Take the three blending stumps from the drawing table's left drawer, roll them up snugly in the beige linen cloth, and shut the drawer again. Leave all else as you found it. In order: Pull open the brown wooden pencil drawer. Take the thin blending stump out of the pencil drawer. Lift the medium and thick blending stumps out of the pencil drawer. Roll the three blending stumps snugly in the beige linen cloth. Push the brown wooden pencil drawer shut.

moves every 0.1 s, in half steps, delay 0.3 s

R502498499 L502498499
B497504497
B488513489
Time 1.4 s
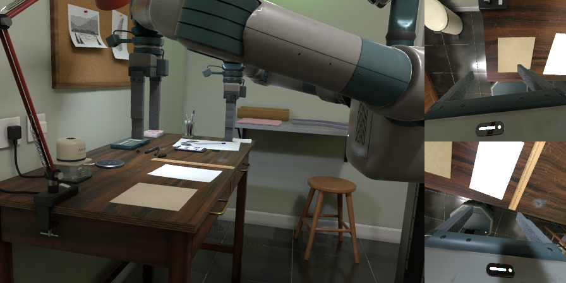C511 R515558556500600500510500600128e551502632 L462543467500600500510500600128e500488391

B477525478
B469534470
B466539468
B468537470
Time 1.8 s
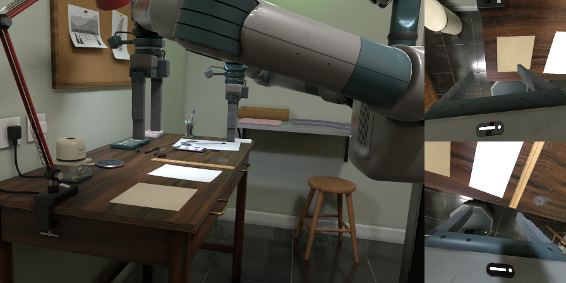C511 R519558555501600499512500599128e555502630 L464544467501600499512501599128e500488391

B475529475
B485517484
L498502505
hold
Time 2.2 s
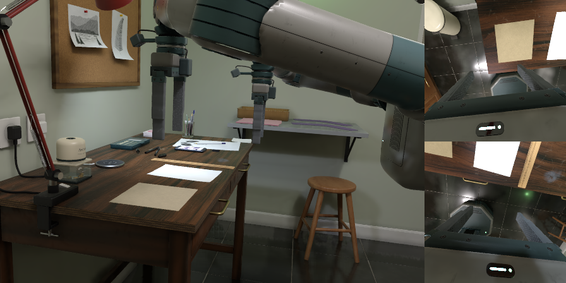C511 R539557546500600500521500598128e580502619 L476542463500600500521500598128e504488385

R501500502
hold
hold
hold
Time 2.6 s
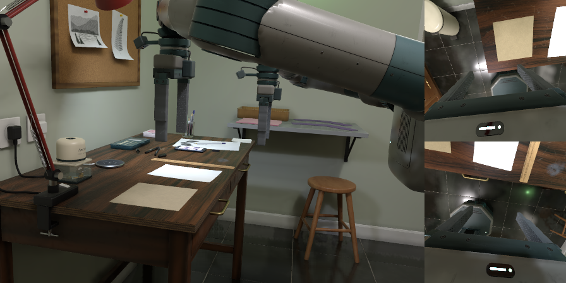C511 R541558546500600500523500597128e587502616 L477543464500600500522500597128e505488384

hold
hold
hold
hold
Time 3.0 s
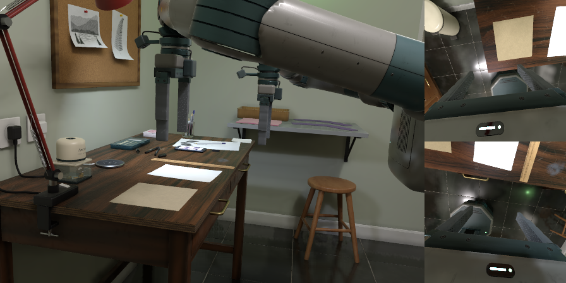C511 R541558545500600500523500597128e587502616 L478543463500600500522500597128e505488384

hold
R503498497
R504500494497500499500
R509500485492502497500
R512502477487504495500
R516502468480506496500
R521502460475506494500e518512510
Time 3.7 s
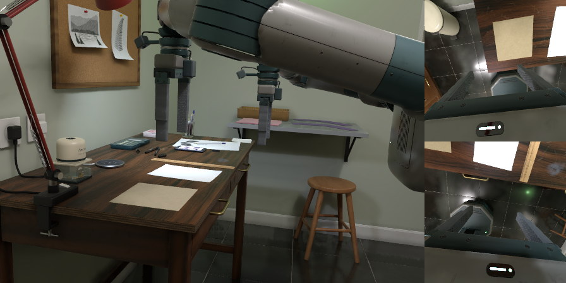C511 R541558545500600500523500597128e587502616 L477543464500600500522500597128e505488384

R526500451470508492500e519512509
R529496443465512490500e525510511
R529490434459514488500
R531482427454518486500
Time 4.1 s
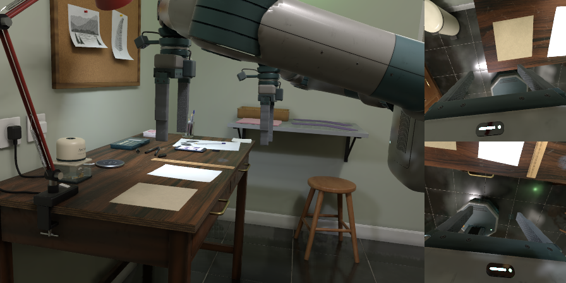C511 R544558541503599490525509596128e589504617 L477543464500600500522500597128e505488384

R528474421450520486500e533524514
R525462419446524483500e539524518
R520450418442528483500e545520517
R514436419438534480500e550524519
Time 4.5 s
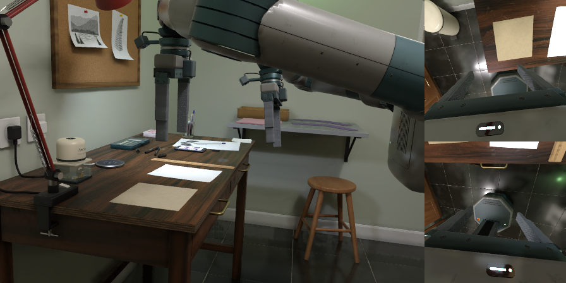C511 R548557531508595469533527590128e593506619 L477543464500600500522500597128e505488384

R504422426435538477500e554524517
R490408434432544476500e556526516
R473398446429548475500e560526517
R459390464428554471500e564526515
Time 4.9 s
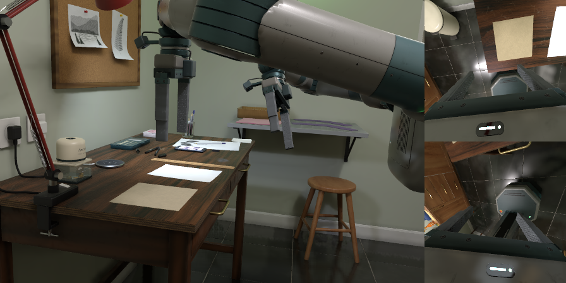C511 R552551517509579440550549572128e600509622 L477543464500600500522500597128e505488384

R442384484427558469500e568518515
R425382510428564467500
R409386537429568464500
R395398565430572462500
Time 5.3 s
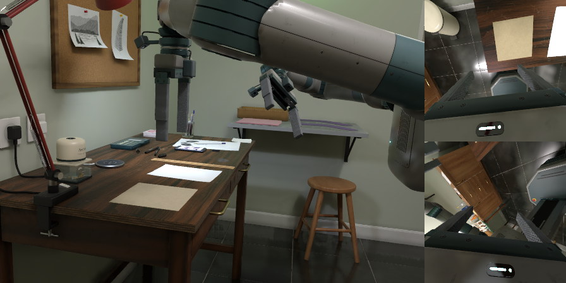C511 R549535508499550413572561534128e610513625 L477543464500600500522500597128e505488384

R387412595432576461500
R385434624433580458500
R387458652436584455500
R395484675438586451500
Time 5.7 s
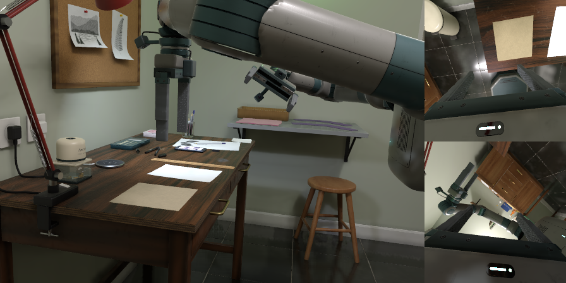C511 R535517512471516405586548482128e622515627 L478543464500600500522500597128e505488384

R405508688438586447500
R416530687437582443500
R424548673431576439500e525496497
R432564645425570435500
